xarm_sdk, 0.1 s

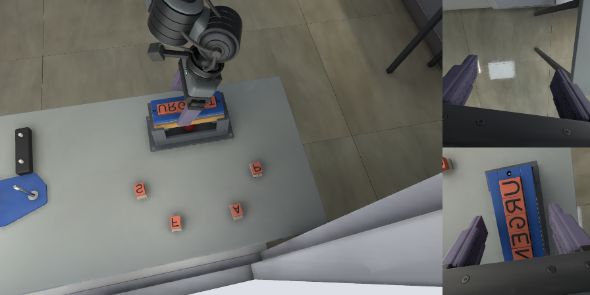R 223 -399 949, -10 -36 -93, -96 26 0, 80. L 506 91 1130, 11 -13 -99, -49 -87 6, 94. Base. Camera 564 -507 1536, -33 22 -92, 45 89 5
right.set_servo_cartesian([223.2, -399.2, 949.2, -179.9, -21.9, -105.3])
right.set_gripper_position(720)
left.set_servo_cartesian([505.8, 90.9, 1129.7, 176.6, -9.2, -28.9])
left.set_gripper_position(850)
base.move(0.0, 0.0, 0.0)

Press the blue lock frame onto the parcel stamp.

right.set_servo_cartesian([226.8, -383.5, 978.2, -179.9, -21.9, -105.3])
right.set_gripper_position(847)
left.set_servo_cartesian([505.8, 91.6, 1129.7, 176.6, -9.1, -28.9])
